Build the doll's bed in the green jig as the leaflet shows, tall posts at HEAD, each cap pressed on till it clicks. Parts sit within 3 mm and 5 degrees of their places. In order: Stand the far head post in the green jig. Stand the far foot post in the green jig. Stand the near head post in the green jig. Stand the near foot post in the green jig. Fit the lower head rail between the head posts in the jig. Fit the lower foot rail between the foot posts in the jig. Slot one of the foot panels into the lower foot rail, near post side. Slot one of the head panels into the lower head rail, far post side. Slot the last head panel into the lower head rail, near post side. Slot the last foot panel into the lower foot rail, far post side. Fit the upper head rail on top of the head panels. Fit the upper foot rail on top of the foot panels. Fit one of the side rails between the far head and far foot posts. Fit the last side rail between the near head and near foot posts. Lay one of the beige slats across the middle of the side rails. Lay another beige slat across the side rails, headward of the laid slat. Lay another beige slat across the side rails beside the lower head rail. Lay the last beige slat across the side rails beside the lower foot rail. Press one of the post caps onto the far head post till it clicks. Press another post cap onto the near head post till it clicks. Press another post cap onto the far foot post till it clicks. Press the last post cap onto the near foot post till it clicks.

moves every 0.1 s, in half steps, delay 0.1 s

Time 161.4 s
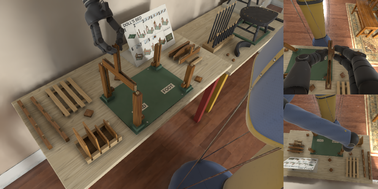C550 R475622415546573450427500432012t500483676i515518678m485518678e534512494

R502508498
R501508496
R501506496
R501506496
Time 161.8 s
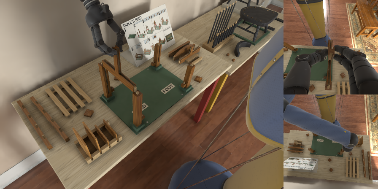C550 R475624415546573450427500432012t500483676i515518678m485518678e534513494

R502508498
hold
R501500496
Rt500521491i500482493m500482493
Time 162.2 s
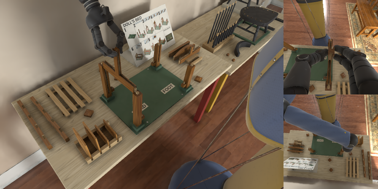C550 R475626415546573450427500432012t500483676i515518678m485518678e534514494

hold
R502498498
R502516498
R502540498
R501560496e482534486
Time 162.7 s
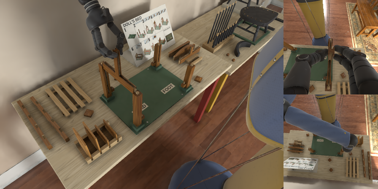C550 R475629415546573450427500432012t500483676i515518678m485518678e533515494

R499568496
R502570498
R502572498
R501572496
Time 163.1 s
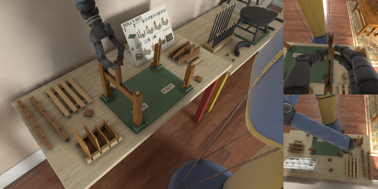C550 R475644415547573450427500432012t500483676i515517678m485518678e530524492

R502572498
R502570498e484544482
R502570498e481544478
R501570496e483544480
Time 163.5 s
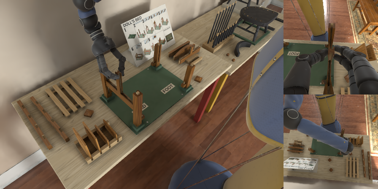C550 R475661415547573450427500432012t500483676i515518678m485518678e528534490

R501568496e485546482
R500550498e488538485
R502534500
R502520498
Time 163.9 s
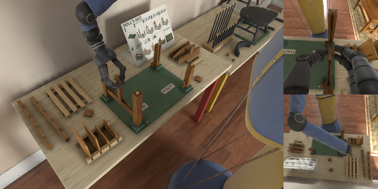C550 R475674415547573450427500432012t500483676i515518678m485518678e525543486

R502512498
R501504496
hold
hold
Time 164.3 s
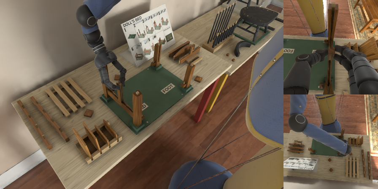C550 R475677415546573450427500432012t500483676i515518678m485518678e525546486

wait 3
Rt500518492i500485494m500485494
Rt500508497i500494498m500494498
Rt500499500i500501500m500501500
Rt500498500i500502500m500502500
Rt500497500i500503500m500503500
Rt500497500i500503500m500503500
R502498498t500494500i500504500m500504500
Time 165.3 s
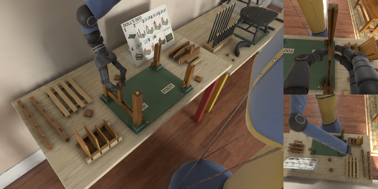C550 R475677415546573450427500432018t500480677i515521678m485521678e525546486

hold
Rt500497500
hold
hold
R501480496
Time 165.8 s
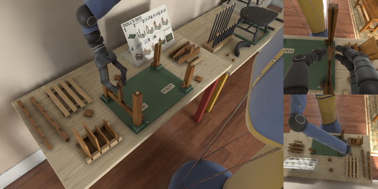C550 R475677415546573450427500432027t500475677i515524678m485524678e525546486

R502456498t500499500
R509438505502506500500
R522434513502516500500
R538440529500522500500e571472577
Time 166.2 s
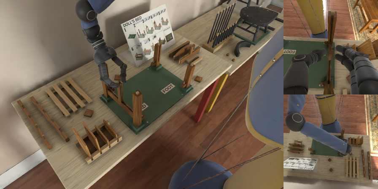C550 R476670415545574450426500433027t500474677i515524678m485524678e528542490

R556452543498526498500e592480587
R563460550498530498500e609494595
R568468554498530498500
R570472555498528500500
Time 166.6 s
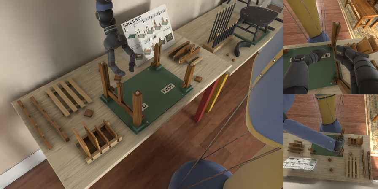C550 R486659424535574442414500449028t500474677i515524678m485524678e548537510

R572476557500528500500
R575480561500530498500e632506569
R579488564500530498500e641508558
R582494570498530500500e648508553
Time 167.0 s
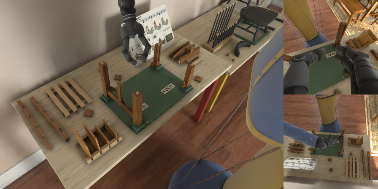C550 R501654438521574436405500469028t500474677i515524678m485524678e578538527

R582502574498528500500e645508541
R580508574500528500500e639508532
R580516572500528498500e634512523
R578522572500526498500e629516513
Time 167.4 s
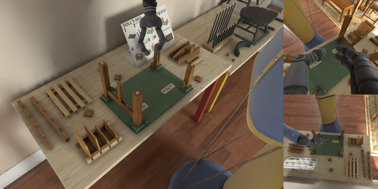C550 R518654454506573432400500491028t500474677i515524678m485524678e610539537

R576524573500524500500e624512506
R576528573500524500500e617508501
R576532573500524500500e609506498
R572532573500524500500
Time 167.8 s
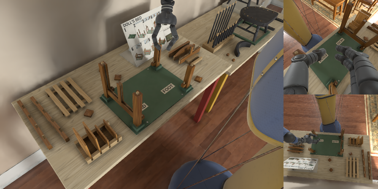C550 R534660471493573432401500510028t500474677i515524678m485524678e638542539

R570534573500524500500
R570536573502522500500
R570540571502522500500
R570540569500522500500
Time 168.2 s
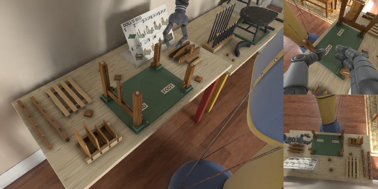C550 R549668488481573434404500528028t500474677i515524678m485524678e660543537

R570542571500522500500
R568542572502520500500
R568542572502520500500
R568542572502522500500
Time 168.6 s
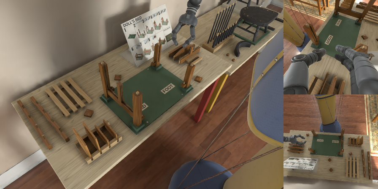C550 R563678505471573438410501543028t500474677i515524678m485524678e675544534

R570542571502522500500
R570542569500522500500
R567542568500522500500
R563544566502522500500
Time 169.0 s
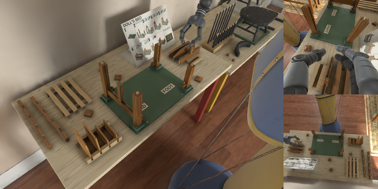C550 R578688521462573443418501557028t500474677i515524678m485524678e684544531

R556540559502522500500
R548534546502520500500
R534526530502516500500
R520518517502512500500
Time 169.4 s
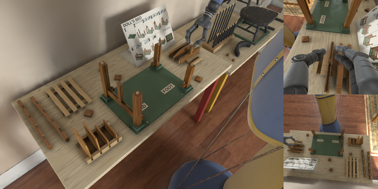C550 R590697535453573450428501569028t500474677i515524678m485524678e687544529

R509510509502508500500
R504504501
R502500498500502500500
hold
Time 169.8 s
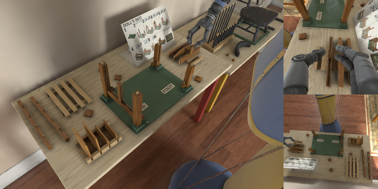C550 R593701538451573453432501573028t500474677i515524678m485524678e688544529

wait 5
R500496498
hold
hold
R499518496
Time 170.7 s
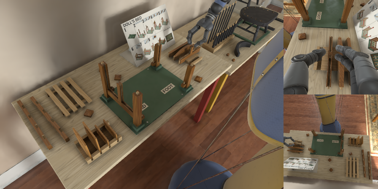C550 R592701538450573453432501574028t500474677i515524678m485524678e688544529

R497540494502502502500
R497544494
R499534496
R502516498
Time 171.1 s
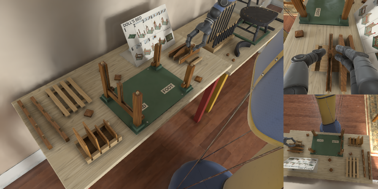C550 R592709538450573454433500574028t500474677i515524678m485524678e683548531

hold
hold
Rt500504500i500496500m500496500
Rt500505500i500495500m500495500
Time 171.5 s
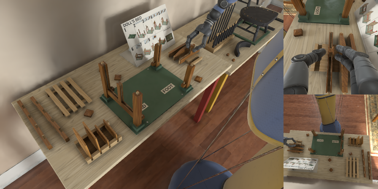C550 R592710538449573454433500574027t500474677i515524678m485524678e682549531

Rt500505500
Rt500505500i500495500m500495500
Rt500505500i500495500m500495500
Rt500501500i500495500m500495500
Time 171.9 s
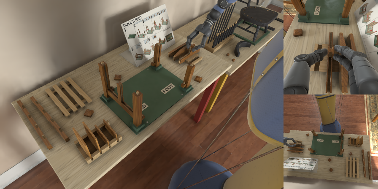C550 R592710538449573454433500574016t500480677i515518678m485518678e682549531

Rt500505498i500497499m500497499
Rt500514494i500491496m500491496
Rt500522489i500486493m500485493
Rt500523489i500484493m500484493
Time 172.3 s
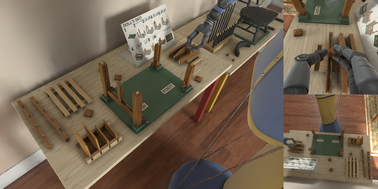C550 R592710538449573454433500574013t500481676i515517678m485517678e682549531

R500494498i500483493m500483493
R499480496
R501464496
R502456498500496500500
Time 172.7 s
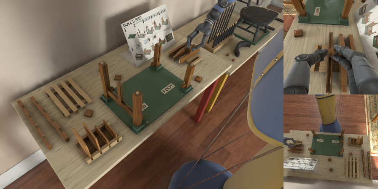C550 R592708538449573455433500574012t500482676i515517677m485516678e683548531

R502450498500490500500
R496438499500478500500
R494424497500470498500
R489418495498464498500
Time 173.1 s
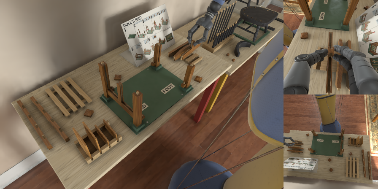C550 R592697537455574450425499566012t500482676i515517677m485516678e687544529

R487418492498462500500
R480420486498462500500
R475426481498462498500
R465436476500460498500e429504528
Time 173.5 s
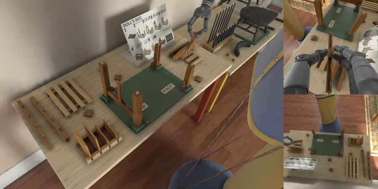C550 R589680536469573439410499544012t500482676i515517677m485516678e686543530

R454446470500460498500
R436456460500458498500
R426472447498460498500
R425480435498462498500
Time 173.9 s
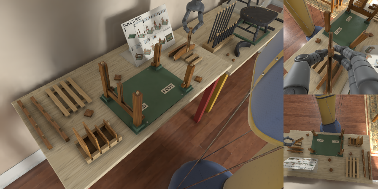C550 R578670529488574434402500518012t500482676i515517677m485516678e672543535

R426478429500462500500
R433472422500462500500e397498514
R440468415498462500500e397494512
R446464412500464500500e406494508
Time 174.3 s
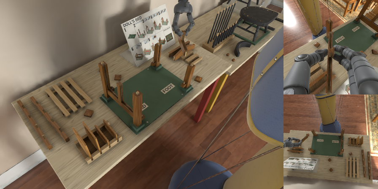C550 R564666513507574433401500489012t500482676i515517677m485516678e651544539

R452464410500464500500e406492506
R458466415500462500500e399478501
R464472424500462498500
R472482439500464498500
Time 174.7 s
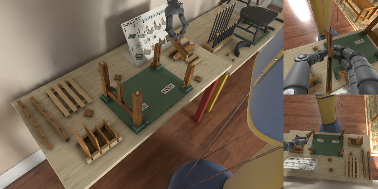C550 R554659495525574438408500462012t500482676i515517677m485516678e632541540

R479494450498466500500
R485500466498472500500e401450487
R491504477500476500500e405438484
R494502487500480500500e427462485
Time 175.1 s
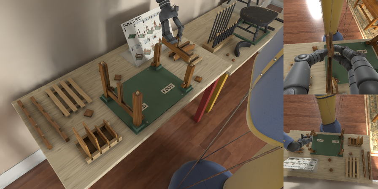C550 R550659486539573444419499442012t500482676i515517677m485516678e612536538

R499506490500484500500
R499504494500490500500
R501502496502494500500
R501502496502496500500
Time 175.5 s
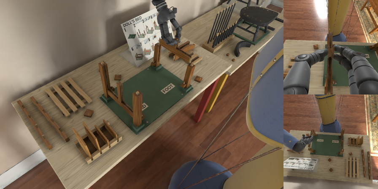C550 R550660485545573449425499433012t500482676i515517677m485516678e601531535

R501498496500496500500
hold
hold
R500498498
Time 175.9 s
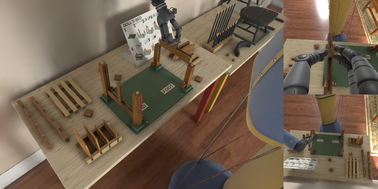C550 R550660485546573450427500432012t500482676i515517677m485516678e599531535

hold
hold
hold
R501496496
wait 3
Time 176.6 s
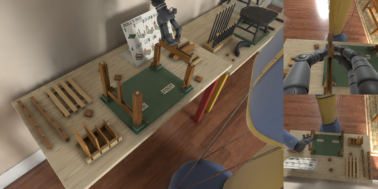C550 R550661485546573450427500432012t500482676i515517677m485516678e599531535

R504500497500502502500
R506504499499502504500
R506502499498502502500
hold
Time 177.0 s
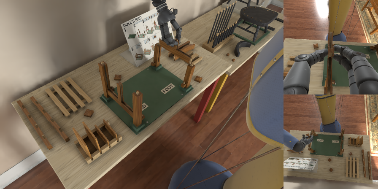C550 R550662485545573449426498433012t500482676i515517677m485516678e601531535

hold
hold
R501498496
Rt500521491m500482492
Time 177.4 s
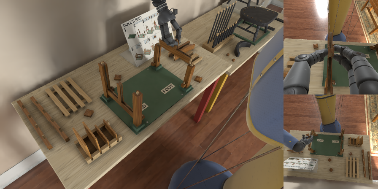C550 R550662485544573449426498433012t500482676i515517677m485516678e602532536

hold
hold
hold
R499502496
R499506496
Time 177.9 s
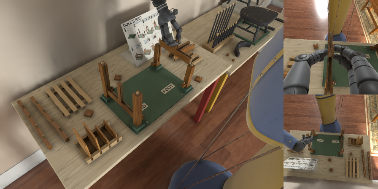C550 R550662485544573449426498433012t500482676i515517677m485516677e602532536

R501506496
R502506498
R502506498
R501506496
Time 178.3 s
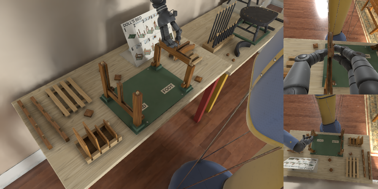C550 R550664485545573449426498433012t500482676i515517677m485516677e601533535

R499506496
R500504498
hold
hold
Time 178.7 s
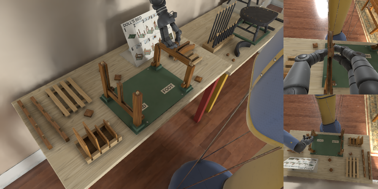C550 R550666485545573449426498433012t500482676i515517677m485516677e600534535

hold
R501518496
R501542496
R502556498e473532493
R502562498e473534492
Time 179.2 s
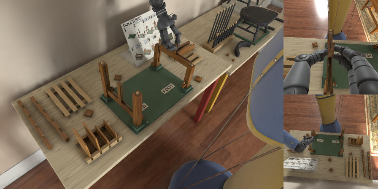C550 R550671485545573449426498433012t500482676i515517677m485516677e599537535

R502566498e474536489
R502566498e476540489
R502562498e476540489
R500556498e478538489
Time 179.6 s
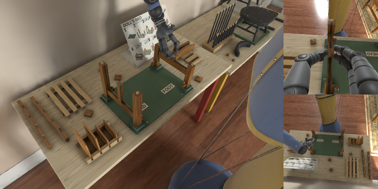C550 R550684485545573448426498433012t500482676i515517677m485516677e593544533

R502540498e487530492
R501524496e491516493
R500514498
R502508498
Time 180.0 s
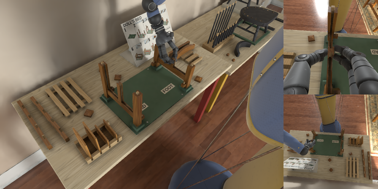C550 R550695485545573448426498433012t500482676i515516677m485516677e590550531

hold
R501498496
hold
R502498498
Rt500516494i500487495m500487495
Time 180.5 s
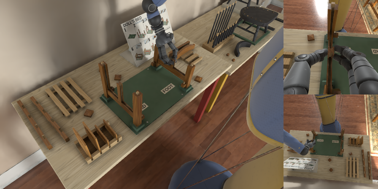C550 R550697485544573449426498433012t500482676i515516677m485516677e589551531

Rt500505498i500495498m500495498
Rt500499500i500501500m500501500
Rt500498500i500502500m500502500
Rt500497500i500503500m500503500
Rt500496500i500504500m500504500
Rt500496500i500505500m500505500
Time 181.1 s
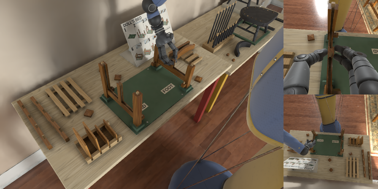C550 R550697485544573449426498433017t500479676i515519678m485519678e589551531

hold
R499494496
R501474496t500499500
R499450496t500502500i500497500m500497500
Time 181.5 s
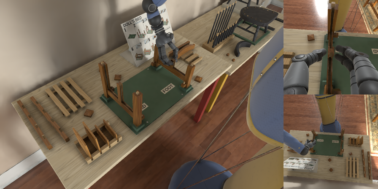C550 R550697485544573449426498433026t500475676i515524678m485524678e589551531

R494432487500500502500t500505499i500496499m500496499
R482426474503500504500t500502500i500498500m500498500
R465430452504500503500t500506498i500496499m500495499e496468501
R448438430503500504500t500499501i500501501m500501501e475474493
